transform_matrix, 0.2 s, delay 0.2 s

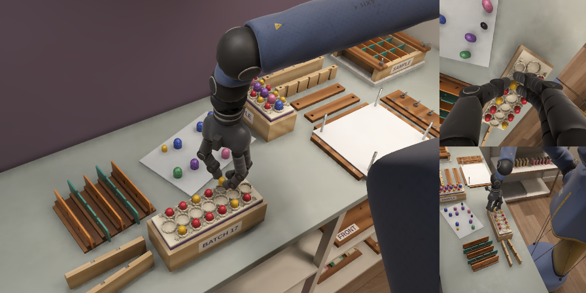R 620 75 137, 0 0 -100, -63 -77 0, 6, tips 0 -15 177, 15 9 177, -15 18 179. Camera -24 235 866, 70 -16 -69, -18 -98 4
matrix: 0.774 -0.633 -0.002 0.620 -0.633 -0.774 0.002 0.075 -0.003 0.000 -1.000 0.137; gripper: 0.006; thumb: 0.000 -0.015 0.177; index: 0.015 0.009 0.177; middle: -0.015 0.018 0.179

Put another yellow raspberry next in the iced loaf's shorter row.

matrix: 0.774 -0.633 -0.004 0.621 -0.633 -0.774 0.002 0.076 -0.004 0.001 -1.000 0.129; gripper: 0.002; thumb: 0.000 -0.013 0.176; index: 0.015 0.010 0.178; middle: -0.015 0.014 0.177
